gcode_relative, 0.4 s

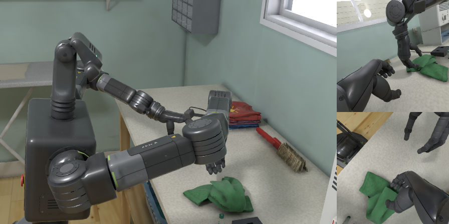R 500 -1 941, 0 -64 -77, -1 77 -64, 40, tips 15 20 124, 21 74 125, 4 75 125, -12 75 122, -28 77 109. L 458 166 957, 28 -49 -82, -83 30 -47, 50, tips 15 -15 124, 21 -79 125, 4 -79 125, -12 -80 122, -27 -82 109. Base. Camera 15 -1046 1638, 27 88 -40, 96 -28 3

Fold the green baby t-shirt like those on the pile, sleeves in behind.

T1 G91 G1 X1.0 Y-2.6 Z-18.3 A0.0 B0.0 C0.0 S40.1
T2 G91 G1 X0.0 Y0.0 Z0.0 A0.0 B0.0 C0.0 S49.8
